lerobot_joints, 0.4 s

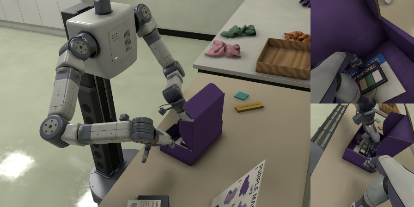R joints 36 54 -30 93 95 -90 -53, 474 -296 141, -18 -2 -98, 15 99 -4, 96, tips 15 -12 123, 21 106 124, 5 106 125, -13 107 122, -28 103 103. L joints 29 8 -59 97 -1 -83 53, 503 -49 26, 2 0 -100, -99 12 -2, 76, tips 15 2 124, 23 -89 126, 6 -89 125, -10 -41 65, -21 -40 59. Torso joints 721. Base. Camera 984 -989 964, -47 67 -57, 84 54 -7
{"right_j1.pos": 35.6, "right_j2.pos": 53.7, "right_j3.pos": -30.3, "right_j4.pos": 93.3, "right_j5.pos": 95.4, "right_j6.pos": -90.3, "right_j7.pos": -53.4, "right_grip.pos": 100, "right_thumb_x.pos": 14.9, "right_thumb_y.pos": -12.4, "right_thumb_z.pos": 122.9, "right_index_x.pos": 20.8, "right_index_y.pos": 105.6, "right_index_z.pos": 123.9, "right_middle_x.pos": 4.5, "right_middle_y.pos": 106.2, "right_middle_z.pos": 125.3, "right_ring_x.pos": -12.7, "right_ring_y.pos": 106.7, "right_ring_z.pos": 121.7, "right_little_x.pos": -27.7, "right_little_y.pos": 103.2, "right_little_z.pos": 102.9, "left_j1.pos": 29.2, "left_j2.pos": 7.6, "left_j3.pos": -58.7, "left_j4.pos": 97.4, "left_j5.pos": -1.4, "left_j6.pos": -82.6, "left_j7.pos": 53.4, "left_grip.pos": 80, "left_thumb_x.pos": 15.1, "left_thumb_y.pos": 2.0, "left_thumb_z.pos": 124.1, "left_index_x.pos": 23.5, "left_index_y.pos": -89.4, "left_index_z.pos": 125.6, "left_middle_x.pos": 6.5, "left_middle_y.pos": -89.3, "left_middle_z.pos": 125.3, "left_ring_x.pos": -10.3, "left_ring_y.pos": -40.8, "left_ring_z.pos": 65.2, "left_little_x.pos": -21.4, "left_little_y.pos": -39.6, "left_little_z.pos": 58.8, "t1.pos": 720.8, "forward.pos": 0.0, "left.pos": 0.0, "turn_left.pos": 0.0}

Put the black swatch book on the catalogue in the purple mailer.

{"right_j1.pos": 35.6, "right_j2.pos": 53.7, "right_j3.pos": -30.3, "right_j4.pos": 93.3, "right_j5.pos": 95.4, "right_j6.pos": -90.4, "right_j7.pos": -53.4, "right_grip.pos": 100, "right_thumb_x.pos": 14.9, "right_thumb_y.pos": -12.4, "right_thumb_z.pos": 123.0, "right_index_x.pos": 20.9, "right_index_y.pos": 106.3, "right_index_z.pos": 124.2, "right_middle_x.pos": 4.4, "right_middle_y.pos": 105.5, "right_middle_z.pos": 125.6, "right_ring_x.pos": -12.6, "right_ring_y.pos": 106.5, "right_ring_z.pos": 121.5, "right_little_x.pos": -28.1, "right_little_y.pos": 103.9, "right_little_z.pos": 102.6, "left_j1.pos": 32.9, "left_j2.pos": 6.4, "left_j3.pos": -55.8, "left_j4.pos": 104.7, "left_j5.pos": 1.6, "left_j6.pos": -92.7, "left_j7.pos": 50.5, "left_grip.pos": 50, "left_thumb_x.pos": 15.7, "left_thumb_y.pos": -12.8, "left_thumb_z.pos": 124.2, "left_index_x.pos": 23.5, "left_index_y.pos": -83.8, "left_index_z.pos": 125.6, "left_middle_x.pos": 6.5, "left_middle_y.pos": -83.5, "left_middle_z.pos": 124.7, "left_ring_x.pos": -10.3, "left_ring_y.pos": -40.4, "left_ring_z.pos": 64.2, "left_little_x.pos": -21.0, "left_little_y.pos": -39.3, "left_little_z.pos": 57.9, "t1.pos": 720.6, "forward.pos": 0.0, "left.pos": 0.1, "turn_left.pos": 0.0}
